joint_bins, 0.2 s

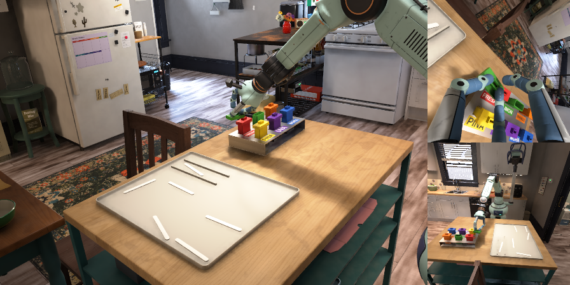R joints 13 43 82 72 6 -7, 747 -148 160, 73 -8 -67, 16 -95 28, 20, tips 0 -19 146, 14 8 145, -15 10 147. Torso joints 306. Base. Camera -30 792 574, 63 -66 -40, -74 -67 -6

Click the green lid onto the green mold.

148 138 103 98 164 134 8 128 128 128 128 128 128 128 128 128 128 128 128 128
